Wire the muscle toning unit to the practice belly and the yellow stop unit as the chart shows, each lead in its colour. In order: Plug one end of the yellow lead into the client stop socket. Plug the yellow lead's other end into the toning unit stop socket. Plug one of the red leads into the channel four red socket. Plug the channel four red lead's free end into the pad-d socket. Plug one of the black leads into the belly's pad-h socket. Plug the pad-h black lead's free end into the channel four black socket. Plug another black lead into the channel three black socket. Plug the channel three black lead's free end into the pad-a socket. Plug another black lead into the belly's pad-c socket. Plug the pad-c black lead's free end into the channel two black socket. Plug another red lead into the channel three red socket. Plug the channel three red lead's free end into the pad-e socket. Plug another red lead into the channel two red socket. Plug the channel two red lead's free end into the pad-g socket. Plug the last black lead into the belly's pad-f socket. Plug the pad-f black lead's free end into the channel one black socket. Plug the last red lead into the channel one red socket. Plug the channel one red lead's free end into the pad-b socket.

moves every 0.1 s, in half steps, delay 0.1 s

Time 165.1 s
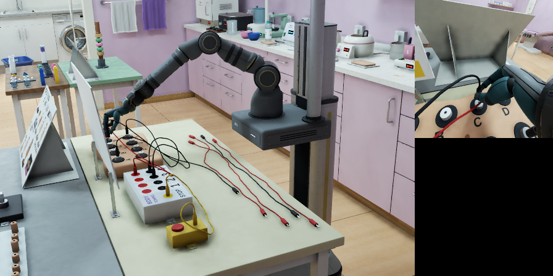C519 R402644684481578441405500530002t513528604i513548606m506537554e502568718

hold
hold
hold
hold
R498504502
R498508502502500498500
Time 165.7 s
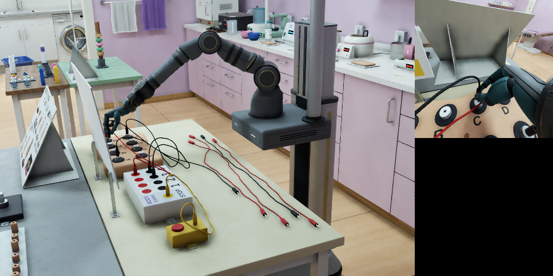C519 R402645685481578441405500530002t512528604i513548606m506537555e502568718

R498512502
R498512500
R498512500502500500500
R498510502
R500510500
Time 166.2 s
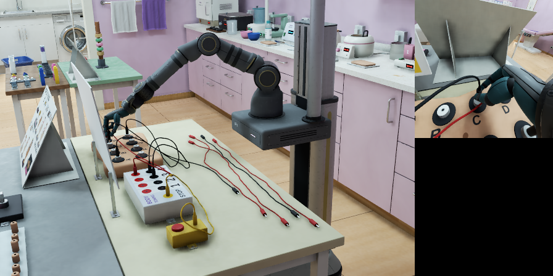C519 R401647685482579442405500530002t512528604i513548606m506537555e501569717

R500510500
hold
hold
R500502500t501508498i502492497
Rt501509498i502490497
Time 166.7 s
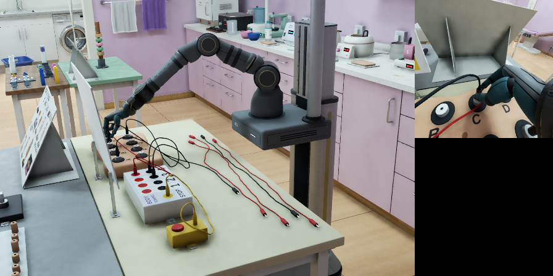C519 R401648685482579442405500530002t513528604i514547605m506537555e500570718

Rt501511497i502489496m500501499
Rt500512497i501488496
Rt501513496i502487495
Rt501514496i502486495m500500499
hold
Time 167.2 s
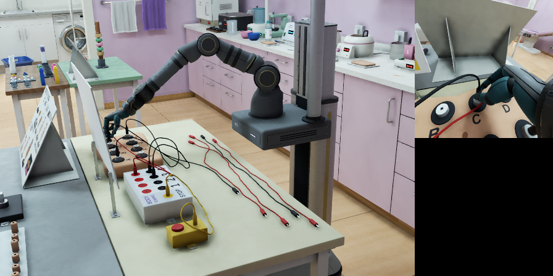C519 R401648685482579442405500530002t513528605i514547606m506538553e500570718

hold
R500506500t502521492i504479490
R500510500t503528487i506472485
R500512500
R500514500t503528487
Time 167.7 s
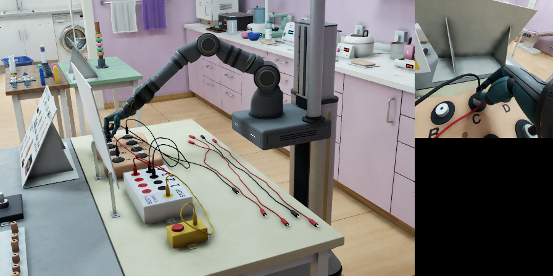C519 R401649685481579442405500530001t513529604i514547606m506538553e500571719

R500512498
hold
R502508500i506471484
R502510498
R502514498
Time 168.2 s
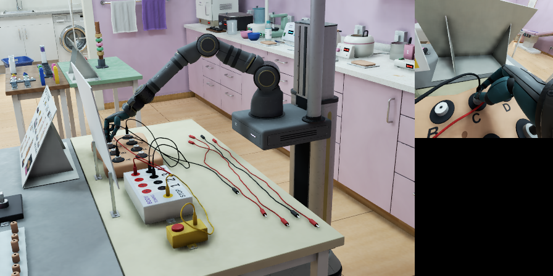C519 R401650685481579442405500530001t513529604i514547606m506538553e500571721

R500518498
R500522498
R500526498
R502526498
R500522498
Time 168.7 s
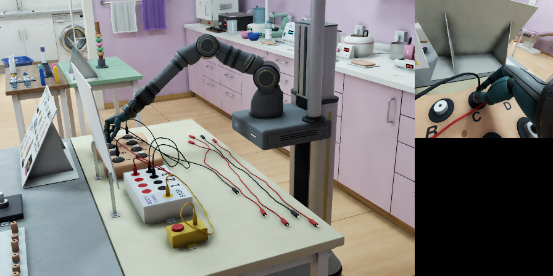C519 R401651685481579442405499531000t514529604i514547606m506538553e499573723

R502520498
R502518498
R500512498
R500506498
R500504498
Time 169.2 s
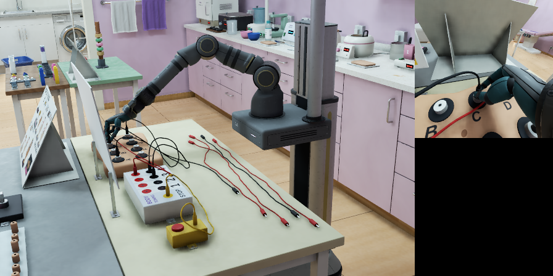C519 R402651685481579442405500530000t515530604i514547606m506538553e499573723

hold
hold
hold
R500502500500500500500
R500500500t501520492i504479490m500500502
R500498500t499506498i501495497m500499506
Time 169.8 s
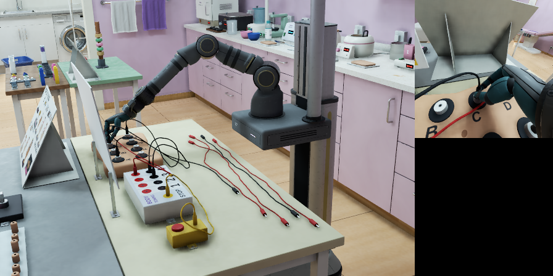C519 R402651685481579442405500530000t514529604i514547606m506538553e499573723

R500498502t499495500i500506499m500499505
R502486504t499494500i499508499m499499507
R510468506t499494500i499507500m499500505
R532442493504500498500m499500504
R559426478508500494500t500499500i500501500m500501503
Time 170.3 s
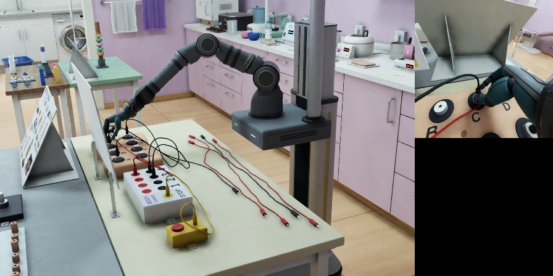C519 R402648685481579442405500530010t513523604i513555605m505536562e501569721

R582428457514500493500m500500501
R594442441516500489500
R607458428514498489500i500499500m500500499
R615470416512496488500
R629480407510494492500
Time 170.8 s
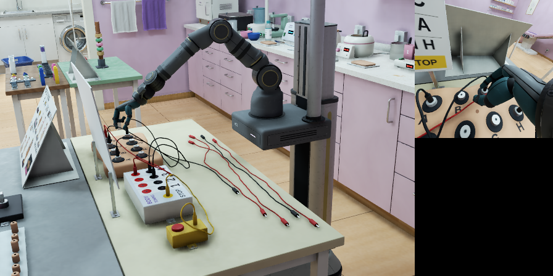C519 R419636675486585449405502530010t513523604i513555605m505537563e517552704

R638490397508494496500
R646500393506494502500
R648508391502492508500
R650516393498488514500
R648520395491484516500
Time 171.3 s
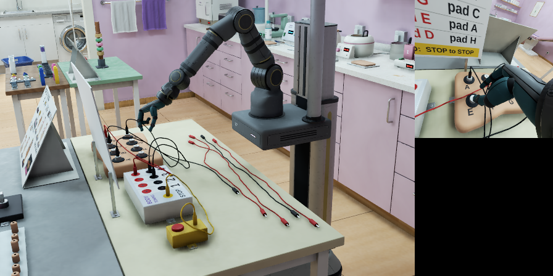C519 R448635655487587452404500526010t513523604i513555605m505537563e534543698

R648524395485478515500
R646528397480472513500
R644536399474464509500
R642542403468458505500
R637550409462454497500
